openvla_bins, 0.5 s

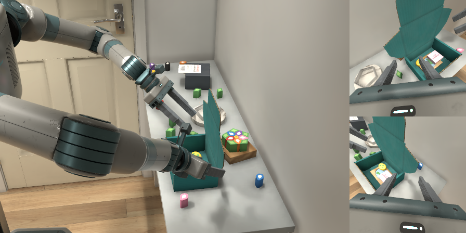R 103 150 1295, 52 21 83, 74 37 -55, 76. L 47 9 1517, 72 68 14, -36 54 -76, 76. Base. Camera 1777, 0 -83 -56

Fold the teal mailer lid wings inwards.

128 128 128 128 128 128 152 137 114 139 128 148 141 152 128 128 128
